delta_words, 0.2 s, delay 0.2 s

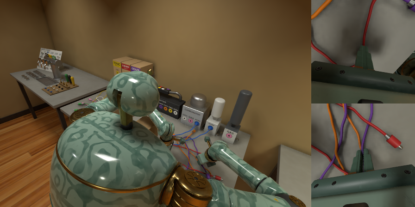R 284 717 573, -14 90 41, 94 -1 34, 5. L 99 714 589, 12 99 -6, -37 -1 -93, 0. Base. Camera 732, 2 51 86, 100 -4 0

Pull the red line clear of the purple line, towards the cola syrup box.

R right 1 down 2 away 1 tipaway 0 close 5 L right 1 up 6 away 3 tipaway 0 open 22 B500500500
